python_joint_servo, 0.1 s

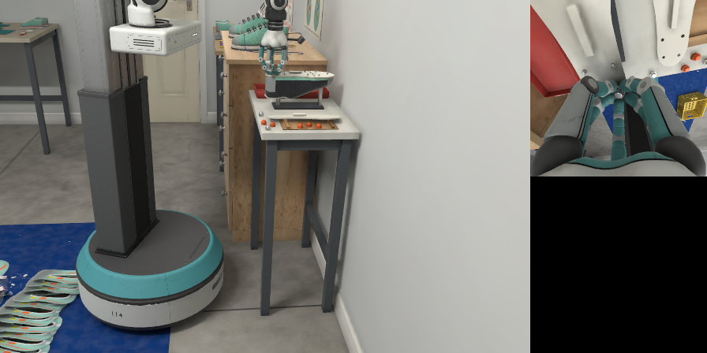R joints -29 26 121 1 33 165, 453 223 970, 0 0 -100, -72 -69 0, 19, tips 0 -18 146, 17 -6 147, 11 14 146, -10 14 146, -15 -5 146. Torso joints 772. Camera 830 -1531 1379, -20 88 -43, 97 23 3
arm.servo_j([-0.501, 0.447, 2.114, 0.009, 0.576, 2.875])
arm.gripper.move(0.019)
arm.move_thumb(0.000, -0.018, 0.146)
arm.move_index(0.017, -0.006, 0.147)
arm.move_middle(0.011, 0.014, 0.146)
arm.move_ring(-0.010, 0.014, 0.146)
arm.move_little(-0.015, -0.005, 0.146)
torso.move(0.772)

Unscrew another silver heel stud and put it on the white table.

arm.servo_j([-0.501, 0.456, 2.113, 0.009, 0.566, 2.872])
arm.gripper.move(0.014)
arm.move_thumb(0.000, -0.014, 0.145)
arm.move_index(0.012, -0.004, 0.145)
arm.move_middle(0.007, 0.011, 0.144)
arm.move_ring(-0.008, 0.011, 0.144)
arm.move_little(-0.012, -0.004, 0.145)
